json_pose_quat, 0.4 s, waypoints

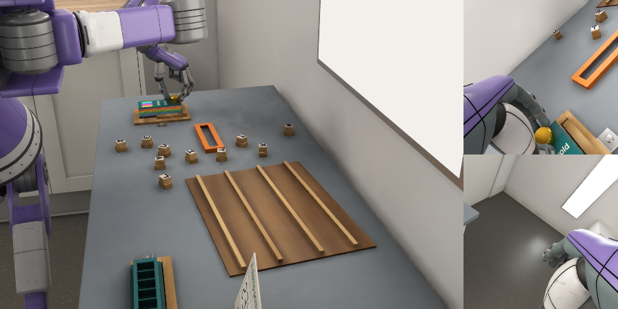R 355 -9 281, 0 0 -100, 100 0 0, 96, tips 15 -12 123, 21 106 124, 4 106 125, -13 107 122. L -269 465 55, 0 0 -100, -23 -97 0, 23, tips 15 -28 125, 24 -66 125, 7 -66 125, -10 -42 56. Base. Camera 1095 374 532, -89 16 -43, 19 98 -3
{"right": {"position": [0.355, -0.009, 0.281], "rotation": [0.000, 0.707, 0.707, 0.000], "gripper": 0.096, "thumb": [0.015, -0.012, 0.123], "index": [0.021, 0.106, 0.124], "middle": [0.004, 0.106, 0.125], "ring": [-0.013, 0.107, 0.122]}, "left": {"position": [-0.269, 0.465, 0.055], "rotation": [0.001, 0.994, -0.113, 0.000], "gripper": 0.023, "thumb": [0.015, -0.028, 0.125], "index": [0.024, -0.066, 0.125], "middle": [0.007, -0.066, 0.125], "ring": [-0.010, -0.042, 0.056]}, "base": [0.000, 0.000, 0.000]}

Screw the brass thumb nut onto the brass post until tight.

{"left": {"position": [-0.269, 0.465, 0.056], "rotation": [0.000, 0.956, 0.294, 0.001], "gripper": 0.030, "thumb": [0.016, -0.025, 0.125], "index": [0.024, -0.069, 0.125], "middle": [0.007, -0.070, 0.125]}, "base": [0.001, 0.000, 0.000]}
